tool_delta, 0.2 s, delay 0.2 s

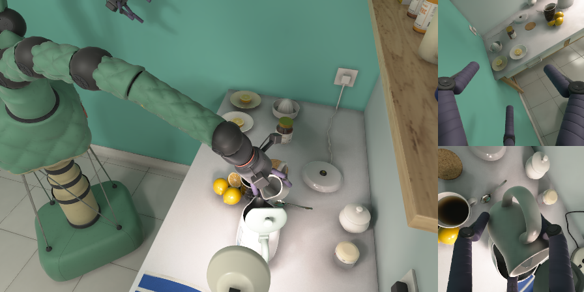R 160 665 547, 57 81 11, 79 -52 -32, 73. L -296 453 1231, 79 50 -36, -41 -2 -91, 102. Camera 869, 1 69 73, 100 -1 0

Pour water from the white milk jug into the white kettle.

R502502498493514507491 L500500500500500500500
